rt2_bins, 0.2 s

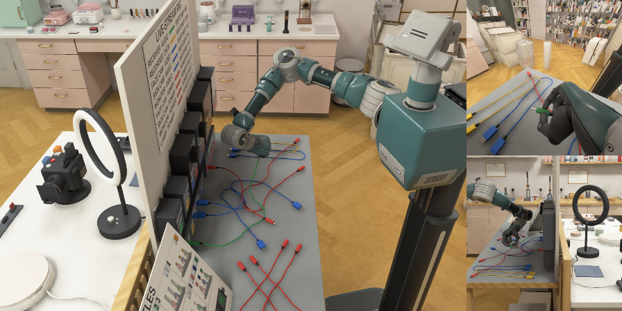R 385 -407 87, -2 -57 -82, -100 4 -1, 0, tips 17 35 107, 18 56 110, 7 44 62, -10 42 56, -22 42 51. Base. Camera 709 827 972, -15 -80 -58, -98 21 -3

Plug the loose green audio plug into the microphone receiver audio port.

0 140 153 151 129 123 147 254 129 132 124 128 125 124 128 128 128 128 129 128 128 128 128 128 128 128
